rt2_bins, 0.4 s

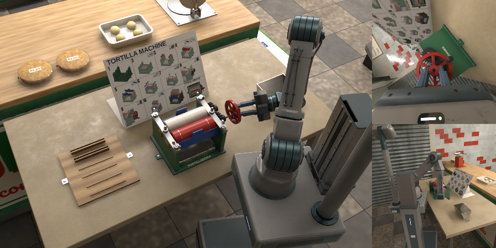R 115 -308 963, 96 -8 -25, -19 46 -87, 24. Base. Camera 514 683 2103, -13 -63 -76, -99 15 4

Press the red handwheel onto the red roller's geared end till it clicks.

0 128 129 120 130 126 129 222 128 128 128
